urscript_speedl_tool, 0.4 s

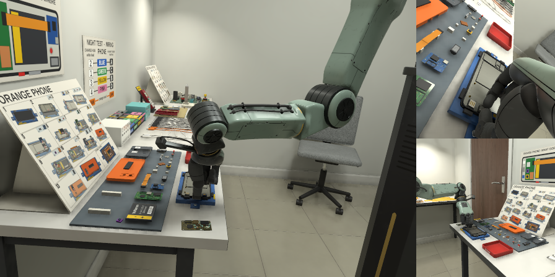R 1 362 711, 0 100 0, 10 0 99, 0, tips 22 45 129, 24 67 131, 8 54 76, -14 52 67. Base. Camera 376, 2 27 96, 100 -8 0

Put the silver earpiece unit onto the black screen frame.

speedl(in_tool([0.000, 0.000, -0.003, 0.00, 0.00, 0.00]), a=5)
rq_move(255)
set_thumb([-0.003, -0.016, 0.004])
set_index([-0.002, 0.013, 0.006])
set_middle([0.000, 0.000, 0.000])
set_ring([0.000, 0.000, 0.000])
set_base([0.000, 0.000, 0.000])
